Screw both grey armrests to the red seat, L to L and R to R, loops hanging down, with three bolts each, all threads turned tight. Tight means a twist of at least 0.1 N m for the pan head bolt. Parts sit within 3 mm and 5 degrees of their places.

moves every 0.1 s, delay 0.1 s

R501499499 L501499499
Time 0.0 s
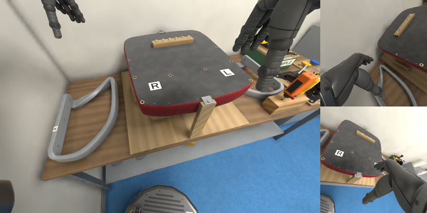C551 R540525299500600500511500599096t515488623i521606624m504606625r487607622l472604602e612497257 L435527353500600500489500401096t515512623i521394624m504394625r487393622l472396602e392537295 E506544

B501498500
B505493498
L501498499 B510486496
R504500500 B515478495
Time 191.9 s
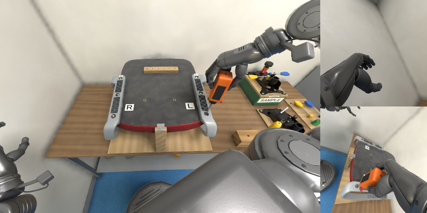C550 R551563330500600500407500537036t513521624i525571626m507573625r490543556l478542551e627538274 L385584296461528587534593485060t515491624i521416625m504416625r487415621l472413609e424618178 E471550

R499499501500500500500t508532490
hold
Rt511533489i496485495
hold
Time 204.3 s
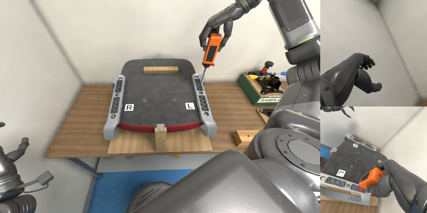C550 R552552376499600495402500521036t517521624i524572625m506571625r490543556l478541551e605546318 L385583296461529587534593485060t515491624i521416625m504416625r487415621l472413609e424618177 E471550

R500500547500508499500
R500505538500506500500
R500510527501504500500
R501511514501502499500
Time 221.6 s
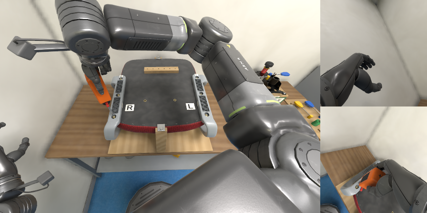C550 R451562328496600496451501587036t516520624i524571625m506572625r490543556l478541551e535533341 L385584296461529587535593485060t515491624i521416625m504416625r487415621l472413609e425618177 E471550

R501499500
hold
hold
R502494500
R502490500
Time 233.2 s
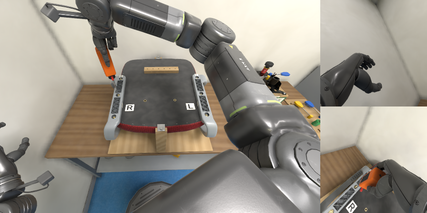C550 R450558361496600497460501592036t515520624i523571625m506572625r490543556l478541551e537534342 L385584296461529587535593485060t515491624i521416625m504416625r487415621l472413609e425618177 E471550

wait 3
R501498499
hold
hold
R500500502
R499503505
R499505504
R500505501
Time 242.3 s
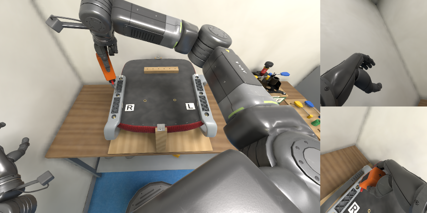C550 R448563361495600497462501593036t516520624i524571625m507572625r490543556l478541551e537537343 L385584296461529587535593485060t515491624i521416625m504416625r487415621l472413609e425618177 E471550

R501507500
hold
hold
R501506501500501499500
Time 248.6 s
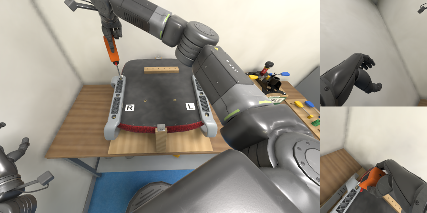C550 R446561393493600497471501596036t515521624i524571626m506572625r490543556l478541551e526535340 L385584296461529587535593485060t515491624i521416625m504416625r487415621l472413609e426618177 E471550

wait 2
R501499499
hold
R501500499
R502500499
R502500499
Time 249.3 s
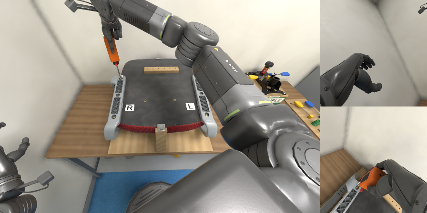C550 R446562393493600497471501596036t515521624i524571626m506572625r490543556l478541551e526535340 L385584296461529587535593485060t515491624i521416625m504416625r487415621l472413609e426618177 E471550

R501500499
hold
hold
hold
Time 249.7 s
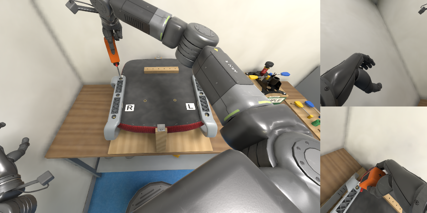C550 R446562393493600497471501596036t515521624i524571626m506572625r490543556l478541551e527536340 L385584296461529587535593485060t515491624i521416625m504416625r487415621l472413609e426618177 E471550

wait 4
R502499499
R502502499
R502504499
R501506499500501500500
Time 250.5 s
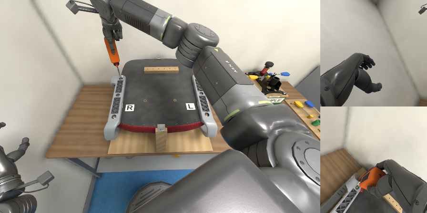C550 R446563393493600498471500596036t515521624i524571625m506572625r490543556l478541551e527536340 L385584296461529587535593485060t515491624i521416625m504416625r487415621l472413609e426618177 E471550

R501507499
hold
hold
R501507501t504532489m499484494
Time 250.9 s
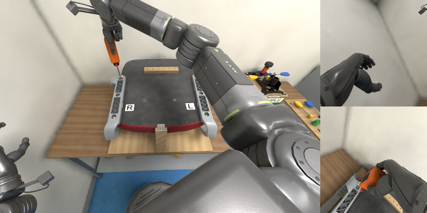C550 R446563393493600498471499596036t515521624i524571625m506572625r490543556l478541551e527536341 L385584296461529587535593485060t515491624i521416625m504416625r487415621l472413609e425618177 E471550

hold
R501507500499501499500
R501507500
hold
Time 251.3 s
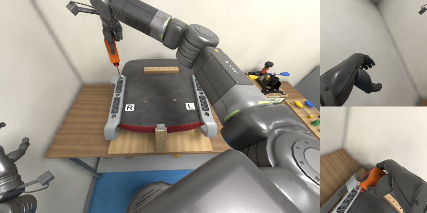C550 R446563393493600498472500596036t516521624i524571625m506572625r490543556l478541551e527536341 L385584296461529587535593485060t515491624i521416625m504416625r487415621l472413609e425618177 E471550

R501508500
hold
R501507500499501499500
R501507501
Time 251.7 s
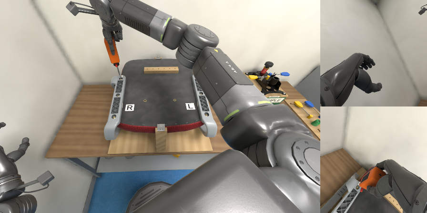C550 R446563393493600498472500596036t516521624i524571625m506572625r490543556l478541551e527537341 L385584296461529587535593485060t515491624i521416625m504416625r487415621l472413609e425618177 E471550

hold
R501507500499501500500
R501507500
hold
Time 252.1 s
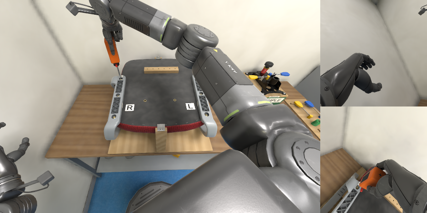C550 R446563393493600498473500596036t516521624i524571625m506572625r490543556l478541551e527536340 L385584296461529587535593485060t515491624i521416625m504416625r487415621l472413609e425618177 E471550

R501508501
R501508500500501499500t502532490m500485495
hold
hold
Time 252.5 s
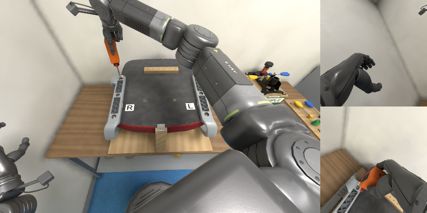C550 R446564393492600499474499597036t516521624i524571625m506572625r490543556l478541551e527537341 L385584296461529587535593485060t515491624i521416625m504416625r487415621l472413609e425618177 E471550

hold
hold
R501508501499501499500
hold
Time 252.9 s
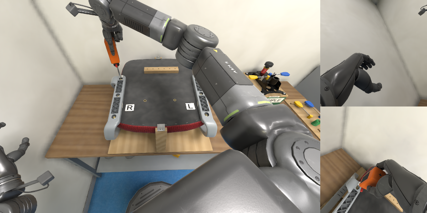C550 R446564393493600499474499597036t516521624i524571625m506572625r490543556l478541551e527537341 L385584296461529587535593485060t515491624i521416625m504416625r487415621l472413609e425618177 E471550

hold
hold
R501508500
R501508500499501500500
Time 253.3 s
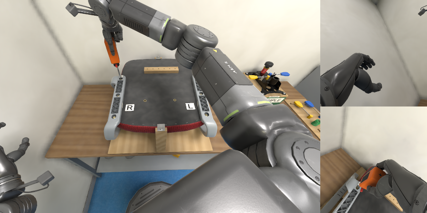C550 R446564393493600499475499597036t516521624i524571625m506572625r490543556l478541551e526537340 L385584296461529587535593485060t515491624i521416625m504416625r487415621l472413609e425618177 E471550

hold
R502508501499501499500
Rm499482494
hold
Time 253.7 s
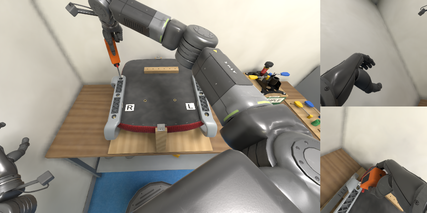C550 R446564393492600499475499597036t510521623i524571625m507574625r490543556l478541551e527537341 L385584296461529587535593485060t515491624i521416625m504416625r487415621l472413609e425618177 E471550

R501499501500500500500t510531490
Rt512532490i498487496m498481494
hold
Rt515533490i498488497
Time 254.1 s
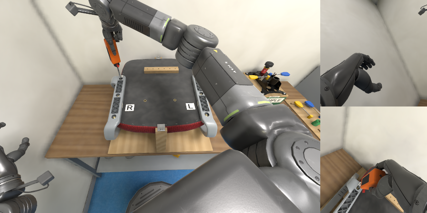C550 R446564393492600498474500596036t508521623i525569625m508574625r490543556l478542551e527537340 L385584296461529587535593485060t515491624i521416625m504416625r487415621l472413609e425618177 E471550

hold
Rt516533490
R501499500500499499500
R501499500500494500500
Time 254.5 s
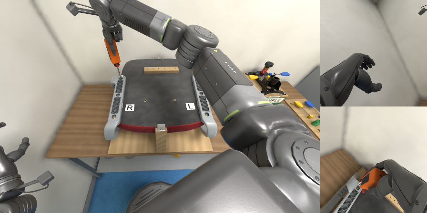C550 R446564393492600498474500597036t510521624i525570625m507573625r490543556l478542551e527537340 L385584296461529587535593485060t515491624i521416625m504416625r487415621l472413609e426618177 E471550

R501499500500489500500
R501499500500487500500t511534489i497486496m499483494
R500499500500489500500
hold
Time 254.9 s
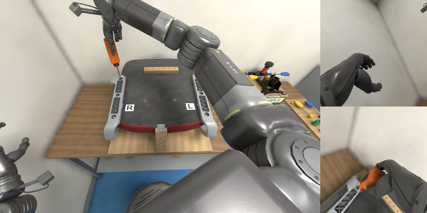C550 R446564393493600497460500592036t518520624i524571626m506571625r490543556l478541551e529538341 L385584296461529587535593485060t515491624i521416625m504416625r487415621l472413609e425618177 E471550

Rt505533489i499484496m499485495
hold
hold
Rt504533489
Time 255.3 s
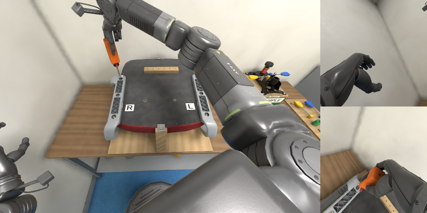C550 R446564393493600497455500589036t519520624i524571626m506571625r490543556l478541551e529538341 L385584296461529587535593485060t515491624i521416625m504416625r487415621l472413609e425618177 E471550

R501498499500500500500
R501498499500498500500
R501496499500496501500
R501492499500497501500t503533489
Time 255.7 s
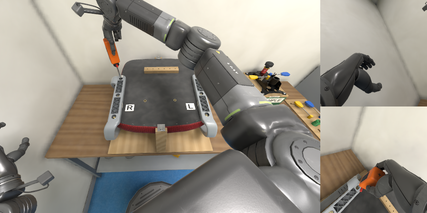C550 R446564393493600497454500589036t518520624i524571626m506571625r490543556l478541551e529538341 L385584296461529587535593485060t515491624i521416625m504416625r487415621l472413609e426618177 E471550

R501486499
R502474499
R507466498
R524474499
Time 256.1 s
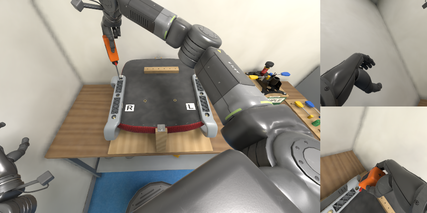C550 R446559393493600496451500587036t519520624i524571626m505571625r490543556l478541551e529536340 L385584295461529587535593485060t515491624i521416625m504416625r487415621l472413609e426618176 E471550

R543484501t501533489e538496506
R554491503e548502506
R557493503e548503504
R556494502e549505500
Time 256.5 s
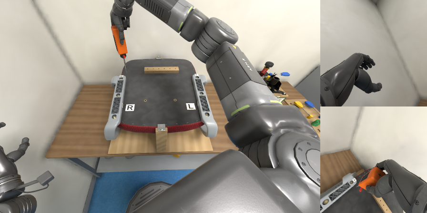C550 R461551394493600497452499588036t519520624i524571626m505571625r490543556l478541551e542534342 L385584296461529587535593485060t515491624i521416625m504416625r487415621l472413609e426618177 E471550

R555494501t500533489e548504497
R554495501
R555495501
R555496502
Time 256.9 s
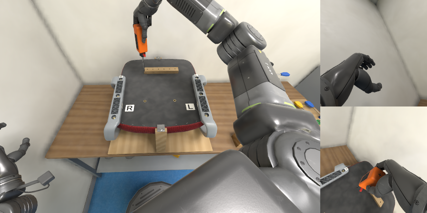C550 R484550395492600497452499588036t517520624i524571626m505571626r490543556l478541551e562537341 L385585296461529587534593485060t515491624i521416625m504416625r487415621l472413609e426618177 E471550

R554498502
R554500502
R554501501
R554501501t500532489m500485494
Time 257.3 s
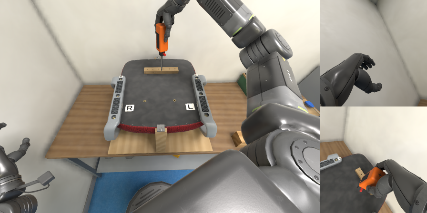C550 R507550396492600497452499588036t517520624i524571626m505571626r490543556l478541551e578540337 L385584296461529587535593485060t515491624i521416625m504416625r487415621l472413609e426618177 E471550

R553502501
R553502502
R554501502
R554501501
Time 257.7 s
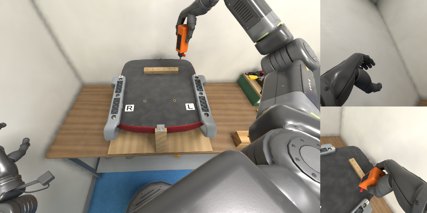C550 R530552397492600497452499588036t515521624i524571626m506572626r490543556l478541551e593542329 L385584296461529587534593485060t515491624i521416625m504416625r487415621l472413609e426618177 E471550

R553501501
R552502502
R551501502
R542500501
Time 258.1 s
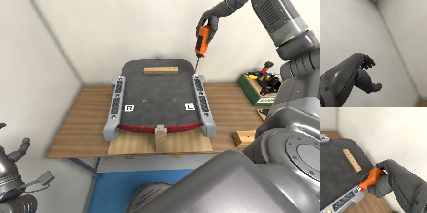C550 R553553398492600497452499588036t515521624i524571626m506572626r490543556l478541551e603544321 L385584296461529587534593485060t515491624i521416625m504416625r487415621l472413609e425618177 E471550

R530500501
R514500500
hold
R498498500
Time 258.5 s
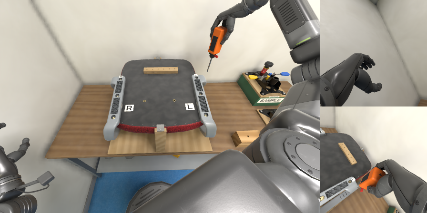C550 R567554398492600496452499588036t515521624i524571626m506572626r490543556l478541551e606544317 L384584296461529587534593485060t515491624i521416625m504416625r487415621l472413609e425618177 E471550

hold
B500500499
B497502492
B491506479
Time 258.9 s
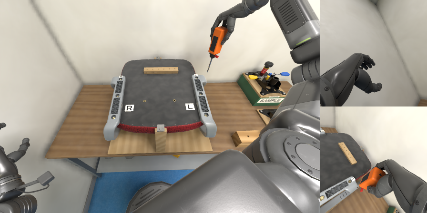C550 R567554399493600496452500588036t515521624i524571626m506572626r490543556l478541551e607544317 L385584296461529587535593485060t515491624i521416625m504416625r487415621l472413609e425618177 E471550

B484510464
B479514450
B475517439
B472520432
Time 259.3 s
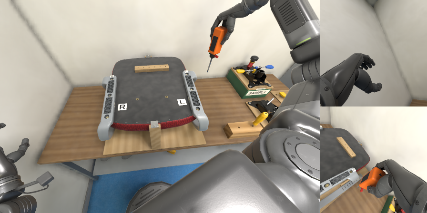C550 R567555398493600496452500587036t515521624i524571626m506572626r490543556l478541551e607544315 L384584295461529587534593485060t515491624i521416625m504416625r487415621l472413609e426618175 E471550

B471521429
B471520430
Rt503532490m500483494 B473519433
B475517439
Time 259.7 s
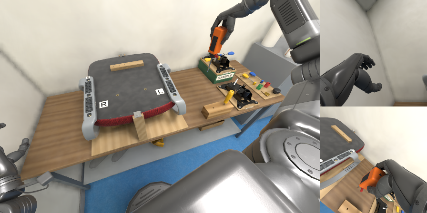C550 R567554399493600497452499588036t515521624i524571626m506572626r490543556l478541551e606544317 L384584296461528587534593485060t515491624i521416625m504416625r487415621l472413609e425618177 E471550

B479515449
B484510463
R497499502 B490506477
B497502491
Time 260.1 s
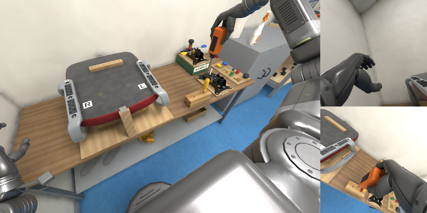C550 R567554399492600497452499588036t515521624i524571626m506572626r490543556l478541551e606544318 L384584296461528587534593486060t515491624i521416625m504416625r487415621l472413609e425618178 E471550

hold
hold
hold
hold
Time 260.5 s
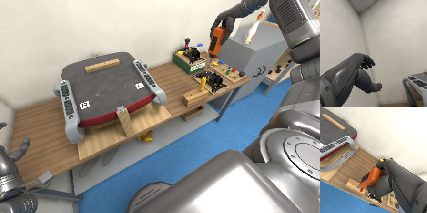C550 R567555399493600496452500588036t515521624i524571626m507572626r490543556l478541551e607544317 L385585296461529587534593485060t515491624i521416625m504416625r487415621l472413609e425618177 E471550

hold
hold
hold
Rt504532490
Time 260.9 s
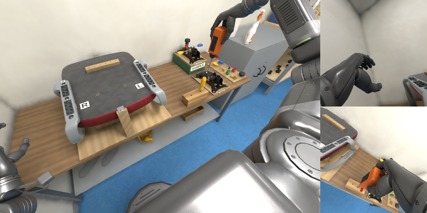C550 R567554398493600497452499588036t515521624i524571626m507572626r490543556l478541551e607544317 L384584296461528587534593485060t515491624i521416625m504416625r487415621l472413609e425618177 E471550

hold
hold
E490495
E467482
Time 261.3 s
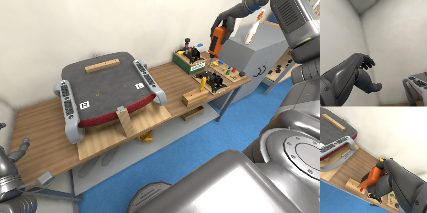C550 R567554398493600496452500588036t516521624i524571626m507572626r490543556l478541551e607544317 L385584296461529587534593485060t515491624i521416625m504416625r487415621l472413609e425618177 E471550

E441468
E429461
E440467
hold
